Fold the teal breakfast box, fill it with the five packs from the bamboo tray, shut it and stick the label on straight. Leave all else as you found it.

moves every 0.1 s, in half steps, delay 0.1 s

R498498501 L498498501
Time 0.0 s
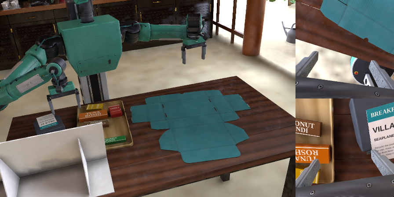C529 R391667534499600500409499459110e308650542 L552646612500600500409500459110e562630696

R498494501 L498492501
R498482501e500484500 L498480501e500486497
R498466501e500466500 L498464501e500466497
R498452501e502456499 L497452503e500458494
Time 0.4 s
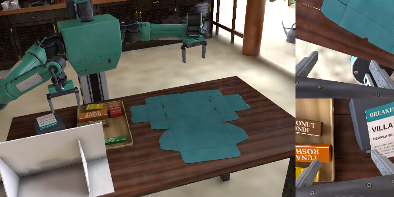C529 R391665534499600501409499459110e308649542 L552643612500600500409500459110e562629695

R497446503e503456497 L497446503e501462492
R498450501e503456497 L497452500e501462492
R498456501e502458499 L498454501e500460494
R498458501e502460499 L498456501e502462496
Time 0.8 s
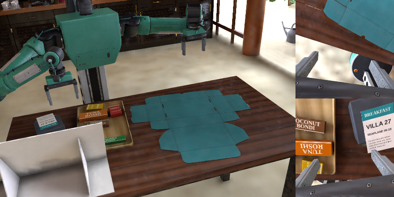C529 R391654534499600500409499459110e308639542 L552632612500600500409500459110e562619695

R498462501e500464500 L498462501e500464497
R498470501e500466503 L498470501e500466500
R498482501e498476504 L498480501e500472503
hold
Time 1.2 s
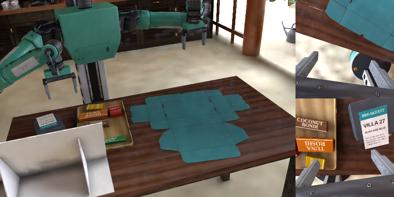C529 R391647534499600501409499459110e308631542 L552625612500600500409500459110e562611695

hold
hold
hold
hold
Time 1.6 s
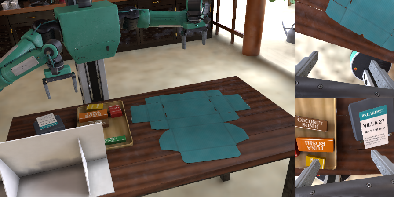C529 R391647534499600501409499459110e308630542 L552625612500600500409500459110e562609696

B500502500
B501507498
B503515497
B505523495
B506530494
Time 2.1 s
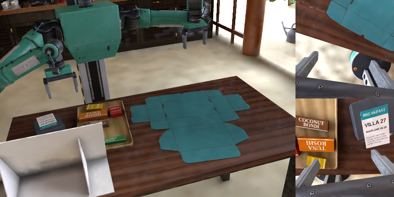C529 R393647535499600501409500459110e310629543 L554624612500600500409500459110e565609696

B508536493
B509543491
B510549490
B511554489
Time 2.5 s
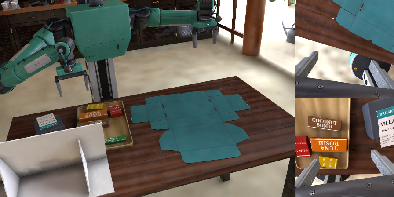C529 R405647538499600501408500461110e323630549 L568624612500600500408500461110e581609695

B512559488
B513562487
B514565486
B515569486
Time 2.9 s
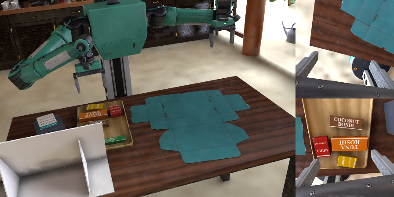C529 R426647544499600501407499464110e343630557 L591625611500600500407500464110e607609694

R499498501 B515571486
L500500503 B515571486
B515570485
B515570485
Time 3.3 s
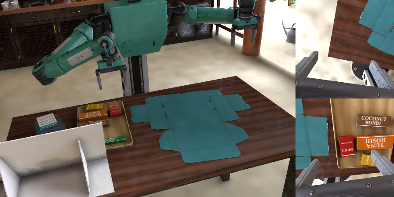C529 R451647549499600501405499468110e369629566 L619625610500600500405500468110e638609692

B514568486
B514565487
B513562487
B512559488
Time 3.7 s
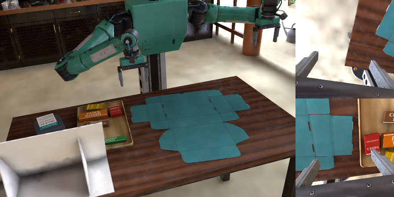C529 R475646553499600501404499473110e394629573 L646625607500600500404500473110e668609688

B511554489
B510549490
B509542491
B508536492
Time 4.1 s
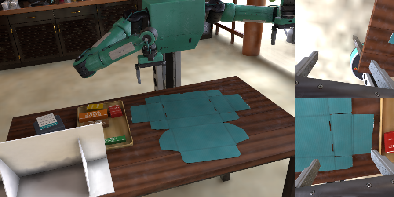C529 R495646556499600501403499476110e414629579 L667625603500600500403500476110e692609684

B506529494
B504523496
B503515497
B502507498
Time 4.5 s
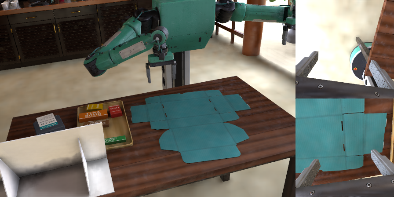C529 R506647557499600501403499478110e425629581 L679625601500600500403500478110e705609681

hold
hold
hold
hold
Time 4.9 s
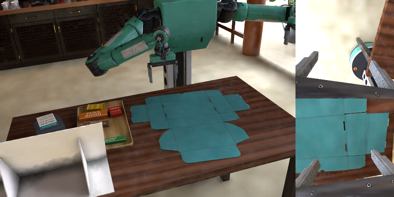C529 R507647557499600501402499478110e427629582 L680625600500600500402500478110e707609680

hold
hold
hold
E496500
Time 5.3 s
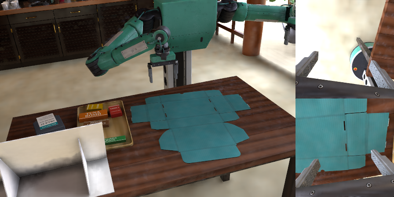C529 R507647557499600501402499478110e427629582 L680625600500600500402500478110e707609680

E477501
E447502
E413503
E387504
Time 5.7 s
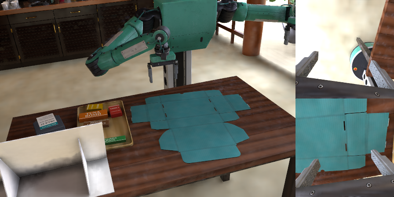C529 R507647557499600501402499478110e427629582 L680625600500600500402500478110e707609680

E375504
E381504
E404504
E439503
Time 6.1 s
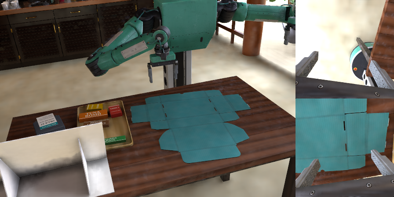C529 R507647557499600501402499478110e427629582 L680625600500600500402500478110e707609680

hold
hold
hold
hold
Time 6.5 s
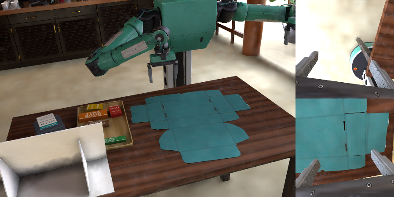C529 R507647557499600501402499478110e427629582 L680625600500600500402500478110e707609680

hold
hold
R515514460500502500460e506472483 L458516473500502500484e494518452
R530532418500502500460e516446468 L418532442500506500469e491520412
R534548397500504498460e524450465 L400540424500508500500e488506401
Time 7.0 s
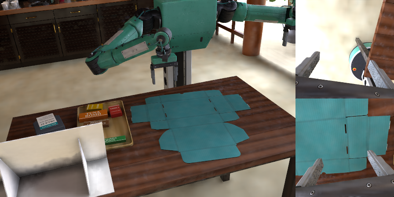C529 R509649551499600501402499479085e428627580 L675627597500600500402500479093e707610677

R533560405498504498460e533482470 L400538428500506500481e484488407
R527574424498504498460 L399538432498506500500e480476406
R521584443498504498466 L401538434498506500484e474484404
R513580462 L403538431498506500500e463502398
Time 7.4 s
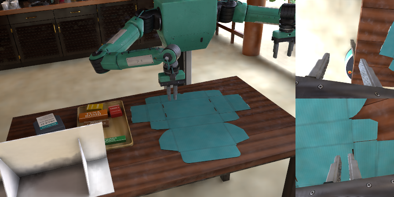C529 R516663532499600501402500482005e434623574 L654636580500600501401500484053e704609657

R507564479498502498500 L403538429498506500485e455514397
R503538492 L401540430498506502500e449508399
L403538429498506500484e441506400
L403538431498506500500e434514403
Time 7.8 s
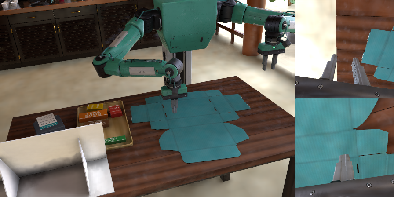C529 R517675528500600500401500483000e437628574 L633645565500600501401500488022e695610635

L403542431498508500484e428524410
R500498502 L407550433500508500500e425528419
L409560435500506502500e424526427
L418572440498506502500e426534439
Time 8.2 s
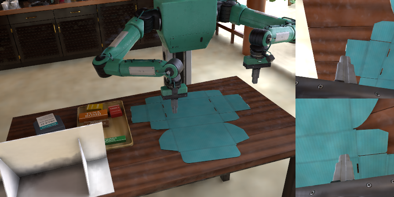C529 R517675528500600500401500483000e437628574 L613655549500600501400501494000e680613615

L429580448498506500500
L443578461498506500500
L460566473
L480538486
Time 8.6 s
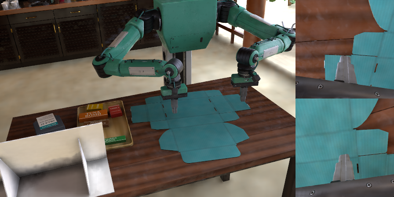C529 R517675528500600500401500483000e437628574 L598671539500600501400501498000e665621604

L496512497
hold
hold
hold
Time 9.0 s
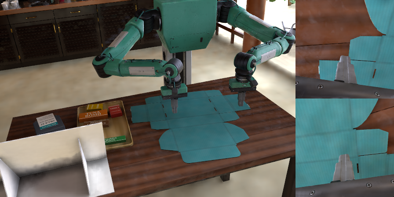C529 R517675528500600500401500483000e437628574 L597675537500600500400500498000e663623603

hold
L502498504500502500500
R502496504 L502496504
hold
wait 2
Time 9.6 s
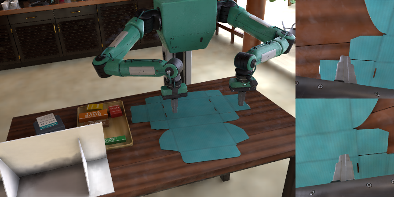C529 R517675528500600500401500483000e437628574 L597675538500600500400500499000e663623603

R502536500 L506534497
R504570500 L509566495
R502564500 L506566497
R500532500 L498542498
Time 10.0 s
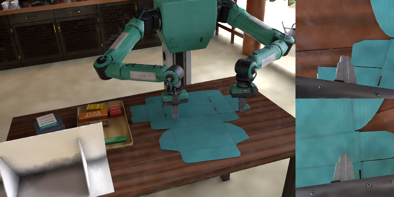C529 R518684528500600500401500483000e438631575 L598684536500600501400500499000e662627604

R500510502 L486520502e487506496
L482502500496500500500
R500498502 L488492499484500498500
L496484500469500496500
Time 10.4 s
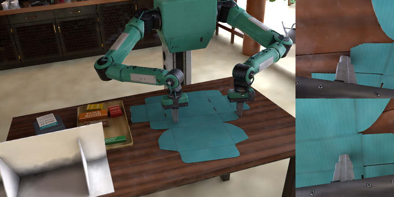C529 R518687528500600500401500483000e438633575 L595687536500600498400500499000e660629604

L500480504463500496500
L498480502463500496500
L498484500463500496500
L496484500466498500500
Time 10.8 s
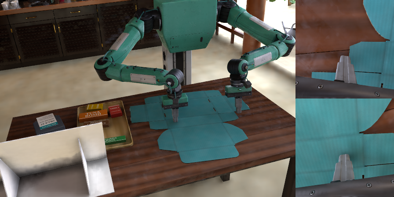C529 R517687528500600500401500483000e438633575 L595684536504596472400504498000e666629608

L493482505477484511500e516508516
L491478507493470525500
L482470504508482529500
L474462499520502528500
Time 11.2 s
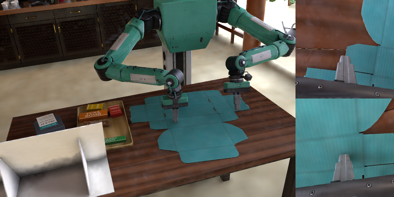C529 R517687528500600500401500483000e438633575 L593680537498592460402492485000e670630612

L461460495526512527500
L449464494529514523500
L439474494530514514500
L433486492529510506500
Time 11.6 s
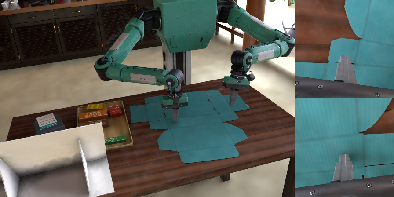C529 R518687528500600500401500483000e438633575 L584672535479596480403477489000e667629608

L433500494525506503500
L439510497518502502500e437498463
L449522498510500497500
L455534497503500494500
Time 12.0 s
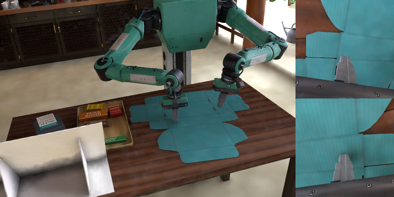C529 R517687528500600500401500483000e438633575 L570673533477597497403476489000e653628599

L466542498501500490500
L478542499501500488500
L488534499500500486500
R500492502 L494526503500500486500
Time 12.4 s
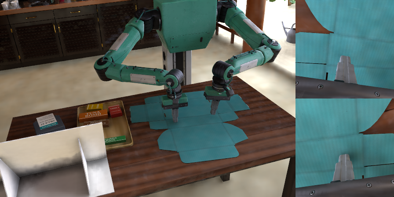C529 R517687528500600500401500483000e438633575 L563683533485599499402485489000e643630595

R494460501 L498514502
R480432500 L502500502
R451444498500498500500 L502474502500500498500
R423474494500496500500 L504450503499500494500
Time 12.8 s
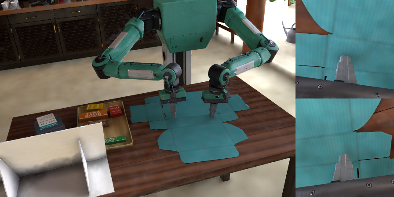C529 R514678527500600500401500483000e436630575 L563685533490599499401490489000e639630594

R408492489500496500500 L510428503501506488500
R406496490500496500500e446476533 L521414503502510484500e496440480
R406498490500496500500 L517412504502508488500e496440482
R414498491500496500500 L509424505501502494500
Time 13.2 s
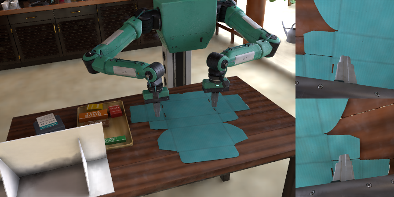C529 R494677525501600500402501480000e424625582 L565669533499600500400499493000e639622591

R447496495 L502468504
L502518502
L502568502
L502590502
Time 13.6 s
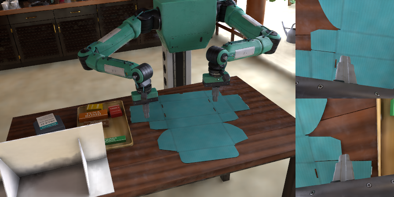C529 R485676524501600500402501478000e417622587 L566666533500600500400500493000e639617590

L500562502
R500498504 L500520502
hold
hold
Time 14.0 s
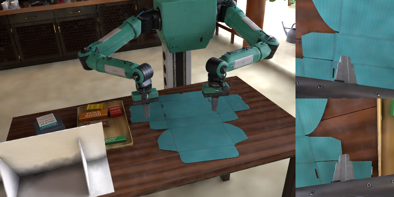C529 R485676524501600500402501479000e417622587 L566677533500600500400500493000e638624591

hold
hold
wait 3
R494532501 L496526500
R488566501 L492554499500502500500
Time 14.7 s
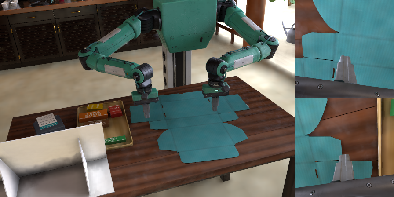C529 R485677524501600500402501478000e417622587 L566677533500600500400500493000e638624591

R492566501 L492554501e484522502
R500542500 L498534502e492512501
R504520503 L502516502e496506500
hold
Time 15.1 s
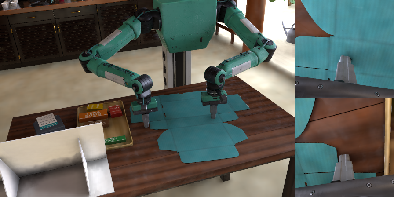C529 R483689524500600500402501478000e418626589 L564687532500600500400500494000e636628592

hold
R513504504 L502508502
R521502505498500500500 L502510502
R519496506486500498500
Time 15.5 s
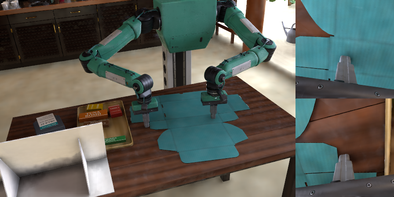C529 R484689524500600499402500478000e418627588 L564687532500600500400500494000e636628592

R512488502471500496500
R510482503465500492500
R511480505463500493500
R513480504463500495500
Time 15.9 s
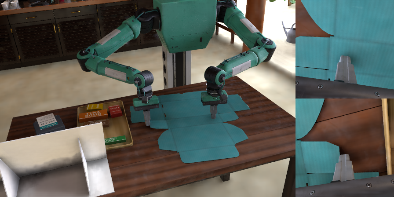C529 R485687524502598479402497479000e414626593 L565687532501600500400501494000e636628592

R513480504465502492500
R515478506480516482500
R517476510499528472500e488490514
R525468509514516470500
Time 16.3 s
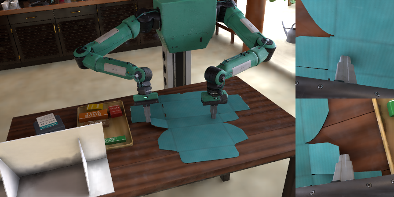C529 R486683524506591460401502489000e408625599 L565687532501600500400501494000e636628592

R535462506525496475500
R549462506532486478500
R561466507534484482500
R569474507531486490500
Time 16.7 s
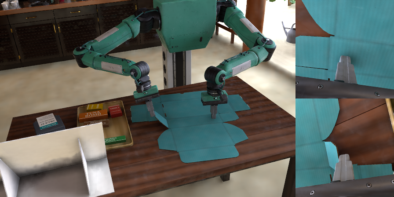C529 R493676526522595478403521490000e409623597 L565687532501600500400501494000e636628592

R571484507530490498500
R567498508527494503500
R563508508519498504500
R555522507509500507500
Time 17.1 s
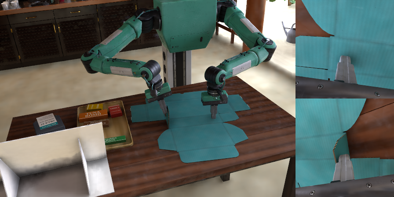C529 R508674527525597500404524489000e421626586 L565687532501600500400501494000e636628592

R549534508503500508500
R537542505499500510500
R525544505498500512500e532514482
R514538502498500514500e528506482
